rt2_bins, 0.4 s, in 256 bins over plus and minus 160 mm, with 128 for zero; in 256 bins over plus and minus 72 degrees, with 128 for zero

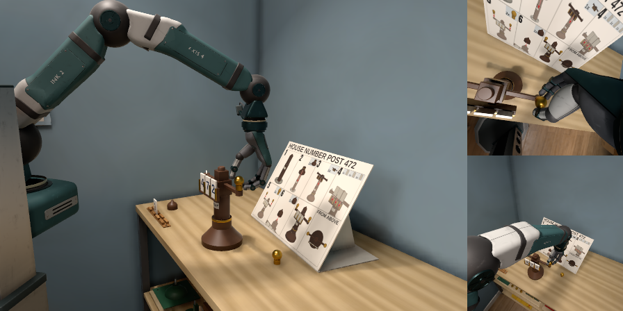R 273 -478 1037, -14 59 -80, 18 -78 -60, 30, tips 15 24 124, 24 69 125, 7 70 125. Base. Camera -612 -610 1278, 97 16 -19, 17 -99 0

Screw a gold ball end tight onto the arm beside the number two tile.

0 131 130 128 128 128 213 175 128 128 128 128 128 128 128 128 128 128 128 128
